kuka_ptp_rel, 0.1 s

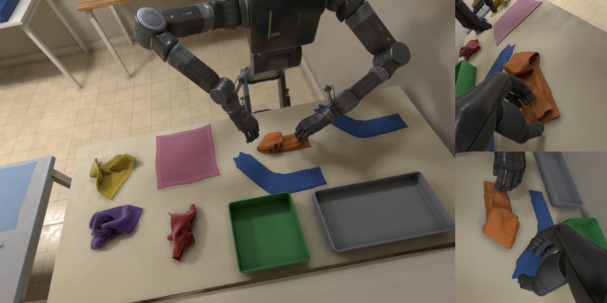R joints 126 57 -146 120 -91 29 -172, 397 -232 136, -8 -10 -99, 66 74 -12, 41, tips 15 19 124, 21 75 125, 4 75 125, -13 75 122, -28 78 109. L joints 55 34 -71 99 80 -60 -34, 404 33 44, 0 1 -100, -2 100 1, 39, tips 15 -20 125, 21 -74 125, 4 -74 125, -12 -75 122, -27 -77 109. Torso joints 324. Base. Camera 920 -311 910, -50 -1 -87, 15 98 -10

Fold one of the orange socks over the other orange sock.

L: PTP_REL {A1 -0.17, A2 -0.05, A3 -0.06, A4 -0.17, A5 -0.09, A6 0.16, A7 -0.16}
L: GRIP(39.6)
